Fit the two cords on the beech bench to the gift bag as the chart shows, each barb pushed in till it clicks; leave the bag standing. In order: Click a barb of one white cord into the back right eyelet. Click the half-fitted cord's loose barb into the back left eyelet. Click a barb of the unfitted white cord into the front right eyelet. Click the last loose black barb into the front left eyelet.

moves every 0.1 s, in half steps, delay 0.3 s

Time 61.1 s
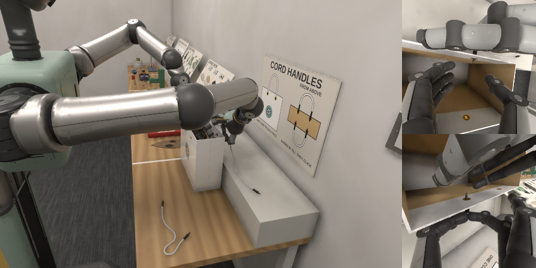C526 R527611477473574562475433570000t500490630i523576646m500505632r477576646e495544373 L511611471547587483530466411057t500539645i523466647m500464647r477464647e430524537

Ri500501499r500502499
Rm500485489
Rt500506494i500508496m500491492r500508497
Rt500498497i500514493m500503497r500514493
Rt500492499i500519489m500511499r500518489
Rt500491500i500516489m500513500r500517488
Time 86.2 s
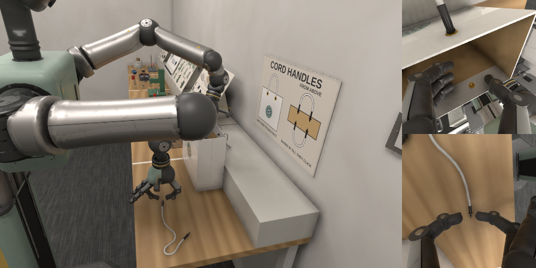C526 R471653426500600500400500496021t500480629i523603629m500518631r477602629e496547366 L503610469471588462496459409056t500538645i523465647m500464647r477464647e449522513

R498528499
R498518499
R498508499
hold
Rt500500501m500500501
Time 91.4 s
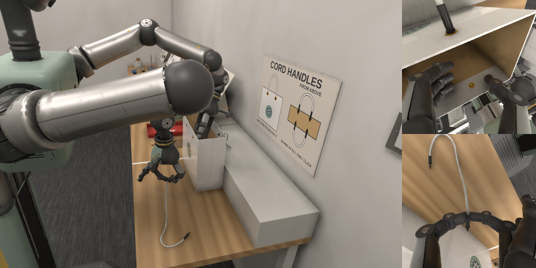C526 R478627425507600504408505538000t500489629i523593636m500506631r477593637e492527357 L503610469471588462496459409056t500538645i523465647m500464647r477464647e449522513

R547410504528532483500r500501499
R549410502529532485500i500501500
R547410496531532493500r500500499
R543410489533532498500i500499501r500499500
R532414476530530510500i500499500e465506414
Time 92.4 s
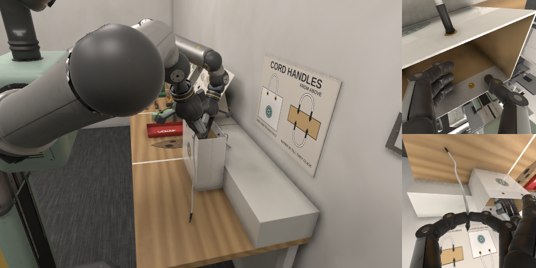C526 R500580419522589540448476582000t500490629i523595635m500506631r477594636e474516317 L503610469471588462496459409056t500538645i523465647m500464647r477464647e449522513

R500486492i500502499
Ri500500499
R496498501500500500500i500499501
Rr500501499
hold
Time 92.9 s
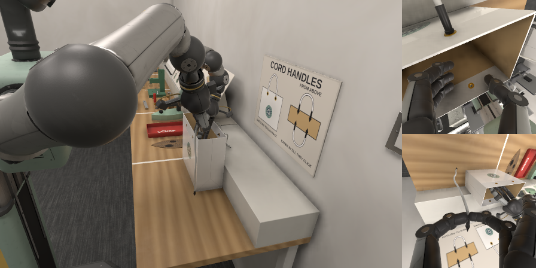C526 R502573414514588545460463584000t500490629i523595635m500506631r477595636e470519310 L503610468471588462496459409056t500538645i523465647m500464647r477464647e449522513

hold
Rr500499501
Rr500498501
hold
Rr500499500
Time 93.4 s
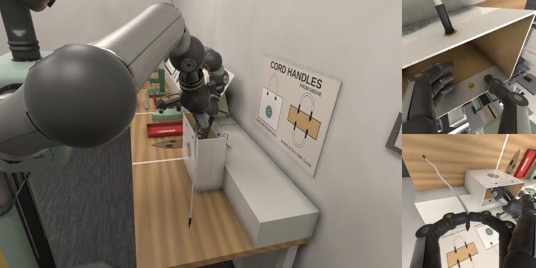C526 R501572414514588546460463584000t500490629i523593637m500506631r477596635e470519310 L503610468471588462496459409056t500538645i523465647m500464647r477464647e449522513

Rr500499500
hold
hold
hold
Rr500501500
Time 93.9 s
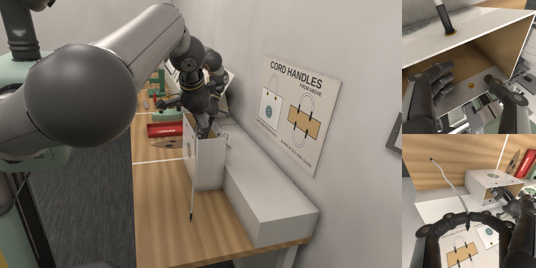C526 R501573414514588546460463584000t500490629i523593637m500506631r477593636e470519310 L503610469471588462496459409056t500538645i523465647m500464647r477464647e449522513

hold
hold
hold
hold
hold
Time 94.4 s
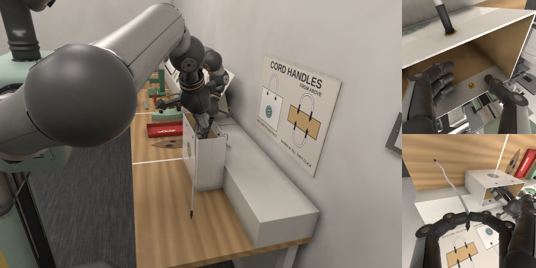C526 R501573414514588546460463584000t500490629i523593637m500506631r477593636e470519310 L503610469471588462496459409056t500538645i523465647m500464647r477464647e449522513

hold
hold
hold
hold
hold
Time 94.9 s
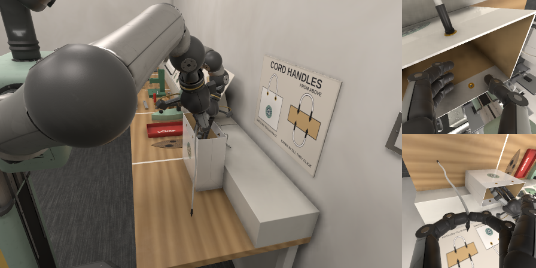C526 R501572414514588546460463584000t500490629i523593637m500506631r477593636e470519310 L503610469471588462496459409056t500538645i523465647m500464647r477464647e449522513

hold
hold
hold
hold
hold
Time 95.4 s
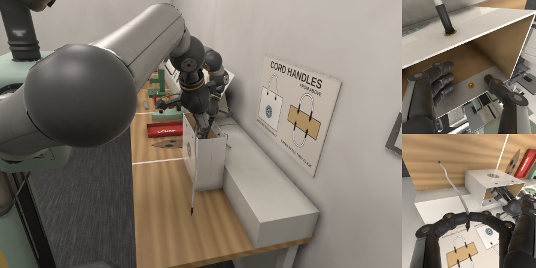C526 R501572414514588546460463584000t500490629i523593637m500506631r477593636e470519310 L503610469471588462496459409056t500538645i523465647m500464647r477464647e449522513

hold
hold
hold
hold
hold
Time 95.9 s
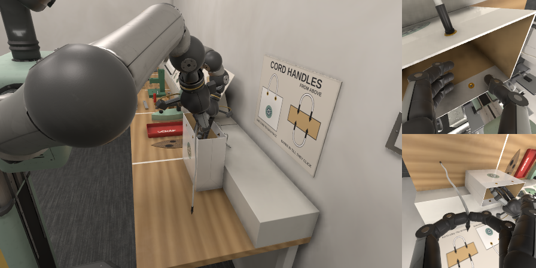C526 R501572414514588546460463584000t500490629i523593637m500506631r477593636e470519310 L503610469471588462496459409056t500538645i523465647m500464647r477464647e449522513

hold
hold
hold
hold
hold
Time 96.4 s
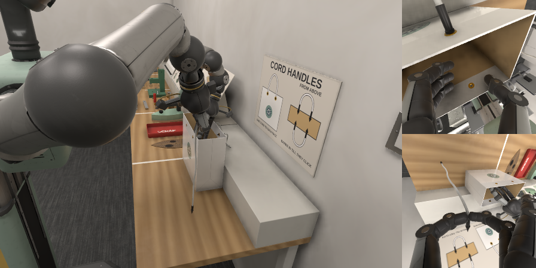C526 R501573414514588546460463584000t500490629i523593637m500506631r477593636e470519310 L503610469471588462496459409056t500538645i523465647m500464647r477464647e449522513

hold
hold
R495516506501498504500 L503498503499498498500
R495536512502498506500 L508498506
R495546516504498507500 L507500504500498500500
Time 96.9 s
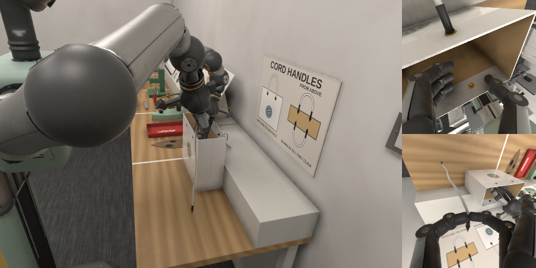C526 R501572414514588546460463584000t500490629i523593637m500506631r477593636e470519310 L503610469471588462496459409056t500538645i523465647m500464647r477464647e449522513

R493546517505498509500
R489544518505498509500
R484542524505498509500e517516514
R480538537505498509500
R475530549505498509500
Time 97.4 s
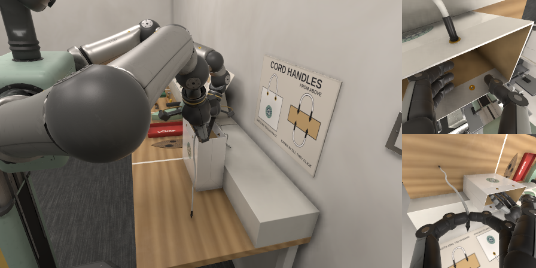C526 R500583418508587548461458582000t500490629i523593637m500506631r477593637e473524311 L505610469472588461497459409056t500538645i523465647m500464647r477464647e450522512

R471524555505498511500
R468520558505498511500
R466520561505496509500
R468522560505496509500e527506548
R470526559504498507500
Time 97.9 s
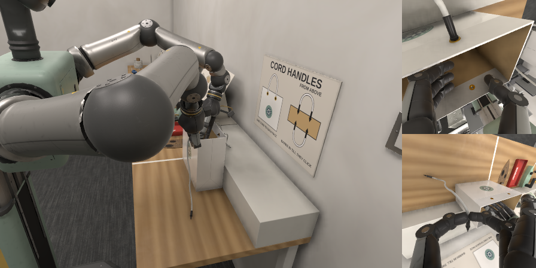C526 R494592429498585552464451579000t500490629i523593637m500506631r477593637e479527317 L505610469472588461497459409056t500538645i523465647m500464647r477464647e450522513

R470530559504500507500
R470532559504498505500
R473534561504498505500
R480534556
R482534550501500504500
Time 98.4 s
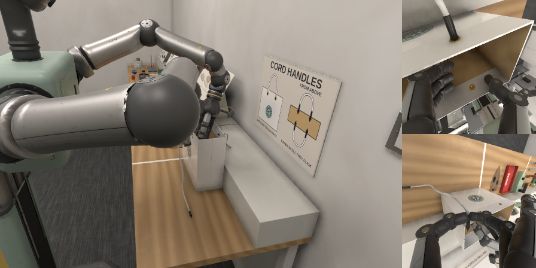C526 R486599446491583555466446577000t500490629i523593637m500506631r477593637e487530330 L505610469472588461497459409056t500538645i523465647m500464647r477464647e450522513

R486534544e515516550
R489532541e513516544
R496522535502500499500e509514537
R499514523
R500506513
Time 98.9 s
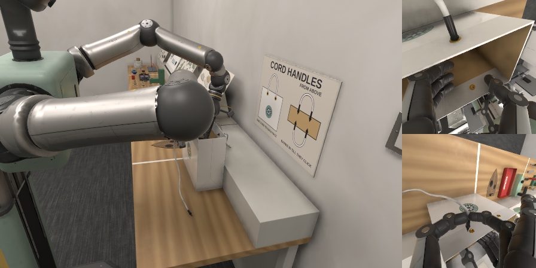C526 R481609460488582555467444576000t500490629i523593637m500506631r477593637e492535344 L505610469472588461497459409056t500538645i523465647m500464647r477464647e450522513

hold
hold
hold
hold
hold
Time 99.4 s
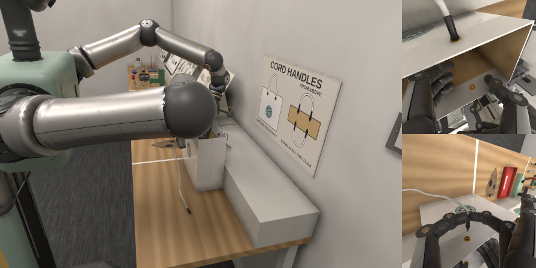C526 R481612464488582556467443576000t500490629i523593637m500506631r477593637e494537350 L505610469472588461497459409056t500538645i523465647m500464647r477464647e449522513

hold
hold
hold
hold
hold
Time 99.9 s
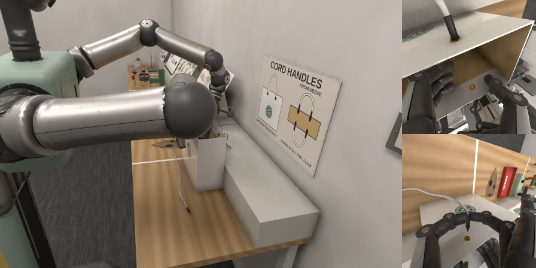C526 R481612464488582556467443576000t500490629i523593637m500506631r477593637e494537350 L505610469472588461497459409056t500538645i523465647m500464647r477464647e449522513

hold
hold
hold
hold
hold
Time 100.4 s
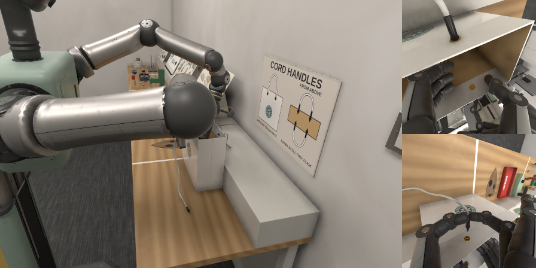C526 R481612464488582556467443576000t500490629i523593637m500506631r477593637e494537350 L505610469472588461497459409056t500538645i523465647m500464647r477464647e449522513

hold
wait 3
R509498501 L493498498
R518496503500498500500 L488500495
R520498502 L486500494500498500500
R516498504 L486500496
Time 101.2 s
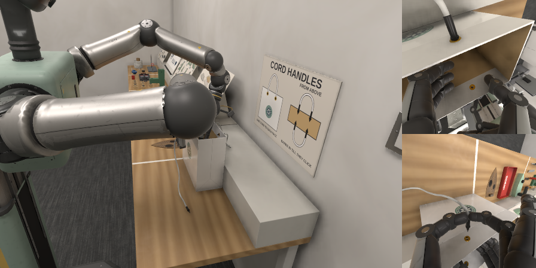C526 R482612464488582556467443576000t500490629i523593637m500506631r477593637e494537350 L505610469472588461497459409056t500538645i523465647m500464647r477464647e450522513

R514498504
R514498504 L493498498
R518498503 L493498496
R515498502 L491500497
R509498501
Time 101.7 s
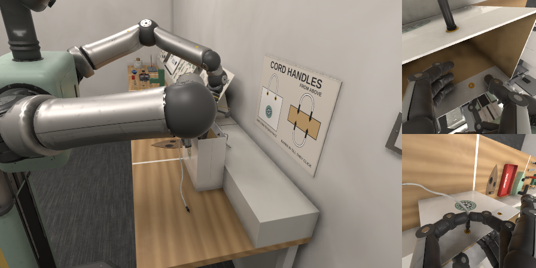C526 R487612466487582556467443575000t500490629i523593637m500506631r477593637e494537351 L502610468472588461498459409056t500538645i523465647m500464647r477464647e448522515

hold
L493500498t500501500
Ri500501499r500501499 Li500499499
hold
Ri500502499r500502499
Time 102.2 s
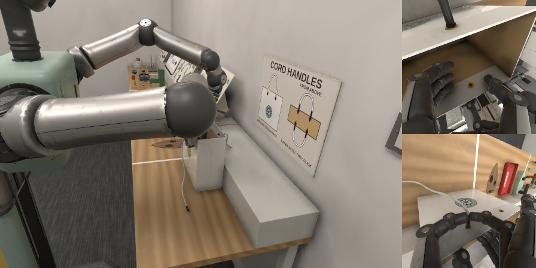C526 R489612466486582556467443575000t500490629i523593637m500507631r477593637e494537352 L502610468473588461498459409055t500537645i523465647m500464647r477464647e448522516

Ri500502499r500502499
Ri500501499 Lt500501499r500501500
Ri500503498r500501499
hold
Lt500502500
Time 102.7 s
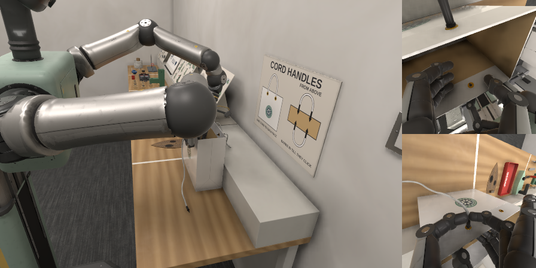C526 R489612466487582556467443575000t500490629i523596635m500507631r477596635e494537352 L502610468473588461498459409055t500537645i523464646m500464647r477464647e448522516

hold
hold
hold
Lt500502501
hold
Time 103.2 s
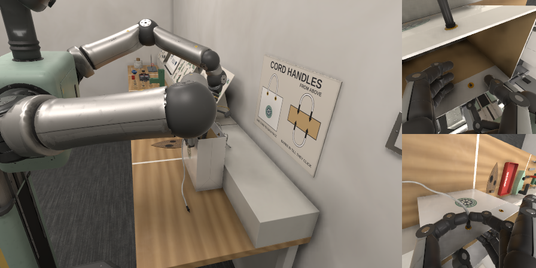C526 R489612466487582556467443575000t500490629i523597634m500507631r477597634e494537352 L502610468473588461498459409056t500537644i523464646m500464647r477464646e448522516

hold
hold
hold
hold
hold
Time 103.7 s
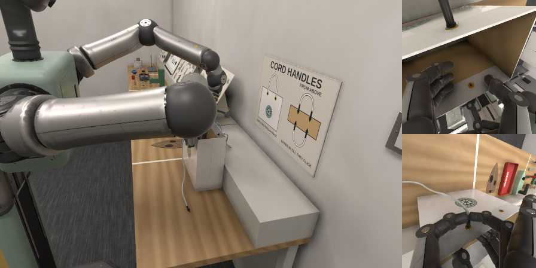C526 R489612466487582556467443575000t500490629i523597634m500506631r477597634e494537352 L502610468473588461498459409056t500538645i523464646m500464647r477464646e448522516

hold
hold
hold
hold
R511496501502502499500 L488500495
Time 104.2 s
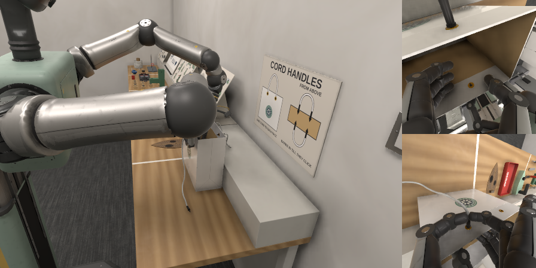C526 R489612466487582556467443575000t500490629i523597634m500506631r477597634e494537352 L502610468473588461498459409056t500537645i523464646m500464647r477464646e448522516

R515494502 L486500494
R517494501 L484500495
R519494500 L481502493
R521494502 L479502494t500504501r500503501
L477504492
hold
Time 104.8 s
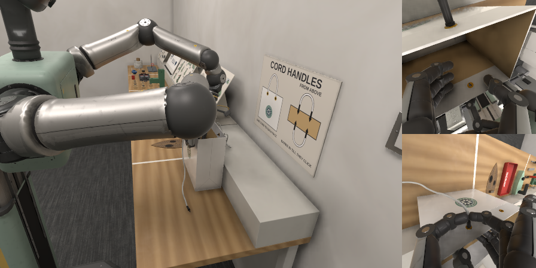C526 R489612466486582556467443575000t500490629i523597634m500507631r477597634e494538352 L502610468474588461497459409054t500536645i523464646m500464647r477462646e447522517

Lr500504500
R519494500 L484504495t500505500r500505500
R515496500 L489504497t500506500
R510496499 L493504498
R504498499 L497504497r500505499
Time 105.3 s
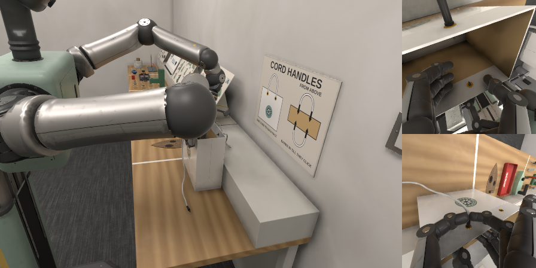C526 R489612466486582556467443575000t500491629i523597634m500507631r477597634e494538352 L502610468474589461497459409054t500536645i523464646m500464647r477462647e447522518

R501498498 L501502498
R498498499 L504502499
R493498498 L506500500r500502500
Rr500499501e499496504 L507498502t500499500r500498500
R493498498r500498501 L505498503t500497500
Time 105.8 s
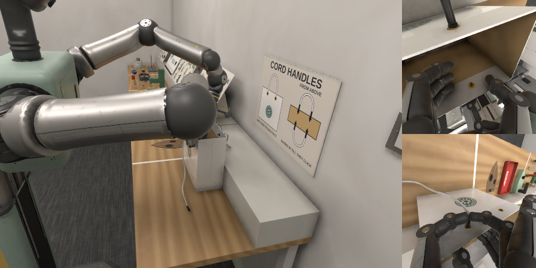C526 R490612466487582556467443575000t500490629i523597634m500507631r477597634e494538351 L503610469473588461498459409058t500540645i523464646m500464647r477466646e448522515

Ri500501499r500498502 Lr500497500
Rr500498501 L500498500
Ri500501499r500498501
Rr500499500 L498498499
Rr500499500
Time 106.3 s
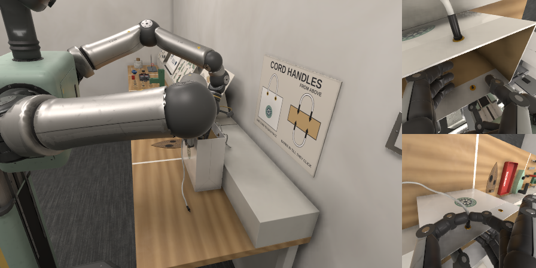C526 R489612466487582556467443575000t500490629i523596635m500507631r477595635e494537351 L504610469472588461498459409057t500539645i523464646m500464647r477465646e449522514

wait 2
Ri500504497m500494497r500501500
Rt500500499m500498498r500503499
Rt500494500i500504497m500505499r500506496
Rt500491500i500504496m500511499r500508494
Rt500491500i500504496m500511500
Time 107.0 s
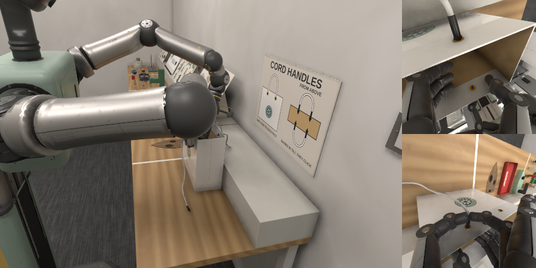C526 R489612466487582556467443575000t500490629i523595636m500507631r477593636e494537351 L505610469472588461498459409057t500538645i523464646m500464647r477464646e449522513

Rt500494500m500507501
Ri500502498r500502498
Rt500499500
hold
hold
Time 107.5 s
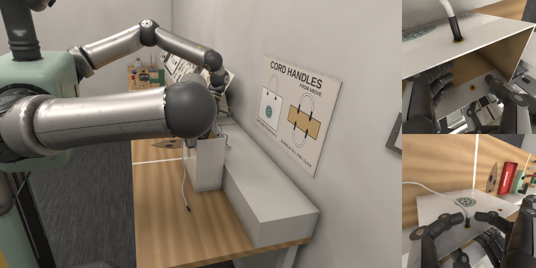C526 R489612466487582556467443575018t500481629i523598633m500517630r477602630e494537351 L505610469472588461498459409057t500538645i523464646m500464647r477464646e449522513

R498496499
R493482490
R487470477
R484468461497506503500
R482478447492514509500
R482502434488524514500
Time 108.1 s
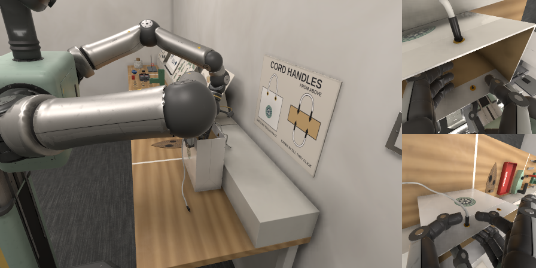C526 R488609465487582556467443575020t500480629i523596635m500518631r477603629e494537350 L505610469472588461498459409057t500538645i523464646m500464647r477464646e449522513

R484526426481534518500e491500463
R485536423479540521500e491504463
R485536425479540519500e491506465
R485538423479540519500e491510465
R485538423480540517500e489510466
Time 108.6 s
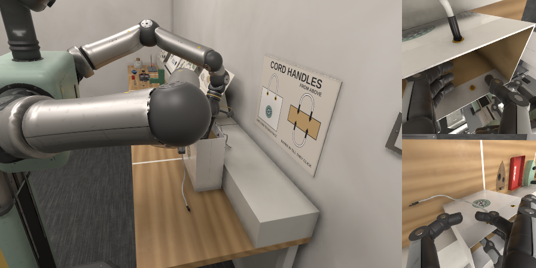C526 R484610448489586550491449586020t500480629i523596635m500518631r477603629e491534339 L505610469472588461498459409057t500538645i523464646m500464647r477464646e449522513

R485538425479542515500
R487538431479542515500
R494540445479542513500
R502544460478542511500
R511546480477542507500
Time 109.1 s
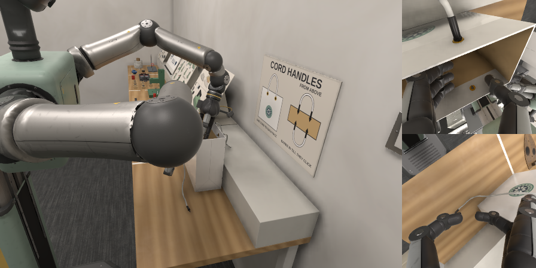C526 R481620427491593537532468589020t500480629i523596635m500518631r477603629e488537329 L505610469472588461498459409057t500538645i523464646m500464647r477464646e449522513

R520550496475542506500
R527552515476542503500e527508582
R533554527477542501500e526510592
R535552533477540499500
R535550533479538498500
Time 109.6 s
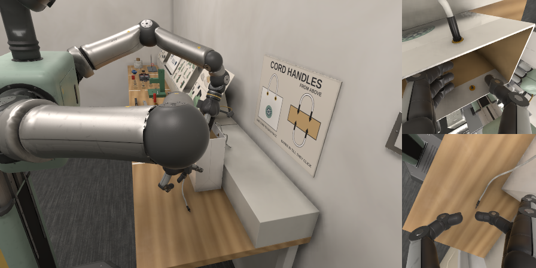C526 R484633420495598519568489573020t500480629i523596635m500518631r477603629e491540334 L505610469472588461498459409057t500538645i523464646m500464647r477464646e449522513

R527540527484532496500
R518526519488522495500
R509512510
R501502502499502498500
hold
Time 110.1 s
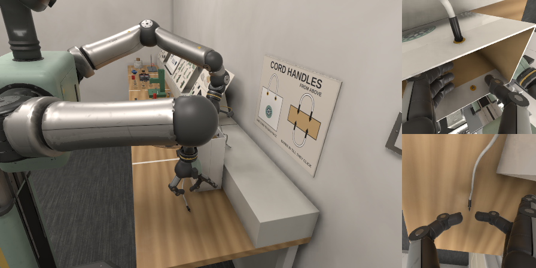C526 R493647428499600502588500547020t500480629i523596635m500518631r477603629e496545357 L505610469472588461498459409057t500538645i523464646m500464647r477464646e449522513

hold
R498518501
R494540502
R492552502500498500500
R493554504
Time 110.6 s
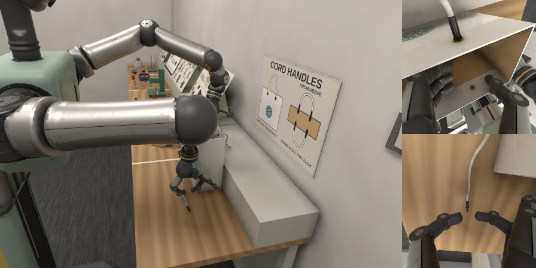C526 R494648428500600501589500545020t500480629i523596635m500518631r477603629e496546361 L505610469472588461498459409057t500538645i523464646m500464647r477464646e449522513

R494546502500498500500e502524514
R496536499
R498524499
R498518499
Ri500504496
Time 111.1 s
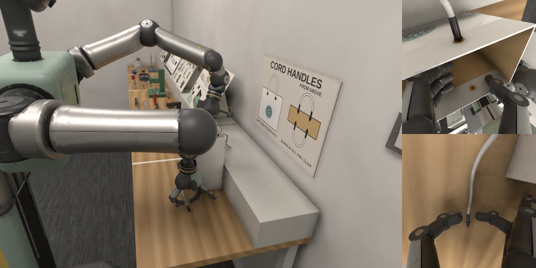C526 R493661429500600500589500546020t500480629i523596635m500518631r477603629e496554364 L505610469472588461498459409057t500538645i523464646m500464647r477464646e449522513

Ri500504496
Ri500505496
Rt500500501i500505495
Rt500501501i500505495m500499501
Rt500504501i500503497m500496501
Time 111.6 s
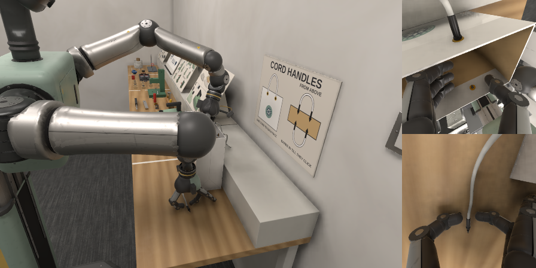C526 R493664429501600501589499546020t500480628i523598633m500518630r477603629e496556364 L504610469472588461498459409057t500538645i523464646m500464647r477464646e449522513

R498506499498500501500
Rt500504501m500495501
Rt500503501m500496501
Rt500503501m500496501
Rt500503501m500496501
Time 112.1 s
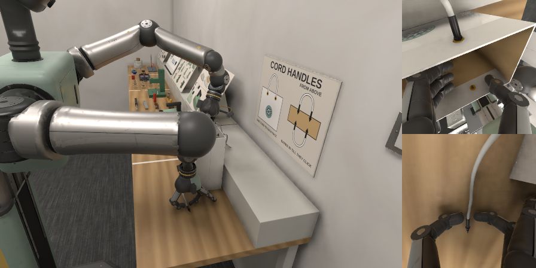C526 R493664429501600500589499546013t500483628i523600631m500514630r477603629e496556364 L505610469472588461498459409057t500538645i523464646m500464647r477464646e449522513

Rt500503500i500502498m500496500
Rt500503500m500496500
Rt500503501m500496501
Rt500503501m500496501
Rt500503501m500496501
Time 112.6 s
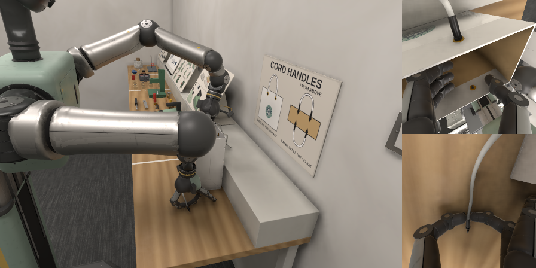C526 R493664429500600500589499546004t500487628i523600631m500509630r477603629e496556365 L505610469472588461498459409057t500538645i523464646m500464647r477464646e449522513

Rt500504500m500495500
Rt500504500m500495500
Rt500501499m500497498r500499501
Rt500503498i500500499m500494497r500496504
Rt500505497i500497503m500491495r500494505
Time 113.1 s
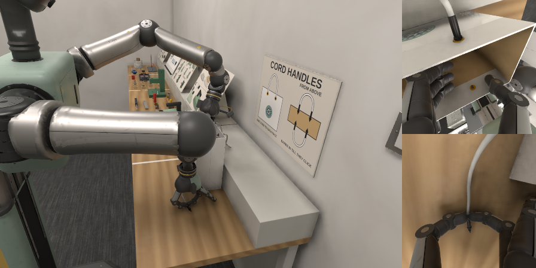C526 R493664429501600500589499546000t500489629i523600632m500506631r477603629e496556365 L505610469472588461498459409057t500538645i523464646m500464647r477464646e449522513

Ri500494505r500494505
Ri500492506r500494505
Rr500494505
R497506497i500492506
Ri500494505r500492506
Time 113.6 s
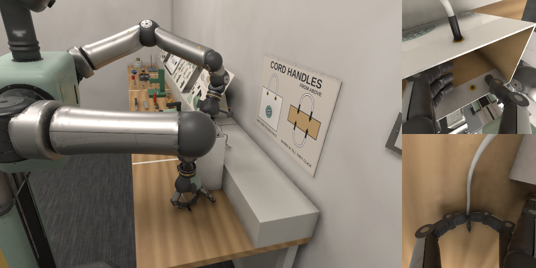C526 R493664429501600501589499546000t500489628i523599633m500506630r477599632e496556364 L505610469472588461498459409057t500538645i523464646m500464647r477464646e449522513

Rr500491506
R495504497t500503498m500494497r500494505
R495496497i500497502r500497502
R494484495t500504498i500499500m500493496r500497502
R497476497t500505498i500501499r500499501
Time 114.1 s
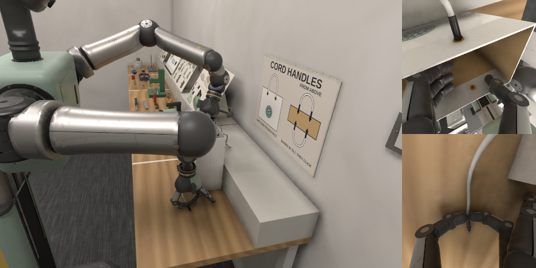C526 R493664430502600501589498546000t500489629i523597634m500506631r477597634e496556364 L505610469472588461498459409057t500538645i523464646m500464647r477464646e449522513

R498472499t500505497m500492495r500498501
R498472499t500506497i500504497m500491495
R498474499i500502498m500490494
R498484501t500506496i500501499m500489493r500495503
Rt500507496i500499500r500493504
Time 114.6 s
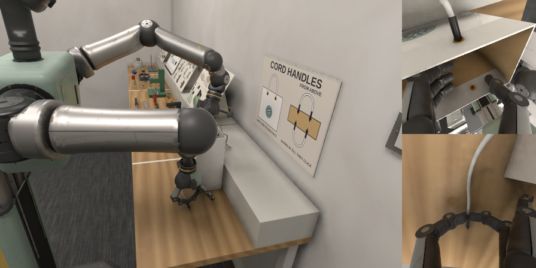C526 R493659429500600500589500546000t500489629i523593637m500506631r477593637e496553364 L505610469472588461498459409057t500538645i523464646m500464647r477464646e449522513

Rm500488493r500493504
Rt500508495i500501499m500487492r500494504
Rm500487491r500495503
Rt500509494i500502498m500486490r500495503
hold
